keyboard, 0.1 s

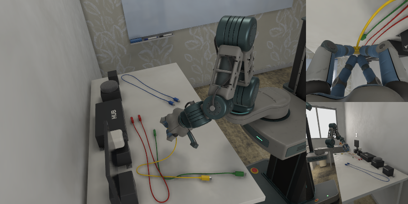R -14 663 756, -36 69 63, -86 -51 7, 15, tips 0 -21 155, 20 0 155, 0 13 158, -12 0 158. Base. Camera 778, -8 57 82, 99 13 0

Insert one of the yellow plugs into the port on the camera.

> a6 q5 x15
